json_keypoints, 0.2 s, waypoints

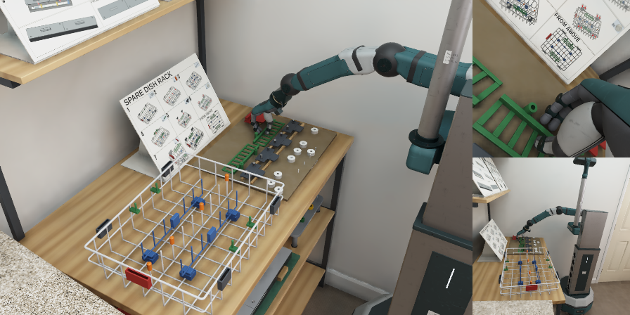R 97 750 28, 5 -7 -100, -1 100 -7, 17, tips 15 30 124, 24 62 125, 7 63 126. Base. Camera -1249 41 998, 69 42 -58, 52 -85 0
{"arm": {"points": [91.1, 758.3, 147.3, 97.2, 731.8, 29.0, 97.0, 769.0, 26.5], "thumb": [14.8, 30.5, 124.2], "index": [23.6, 62.2, 125.0], "middle": [6.6, 63.3, 125.5]}, "base": [0.0, 0.0, 0.000]}

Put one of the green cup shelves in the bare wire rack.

{"arm": {"points": [90.8, 756.8, 145.6, 96.7, 737.3, 26.7, 96.5, 760.8, 25.2], "thumb": [14.9, 37.1, 124.2], "index": [23.7, 54.9, 125.2], "middle": [6.6, 53.1, 124.7]}, "base": [0.6, 0.0, 0.000]}
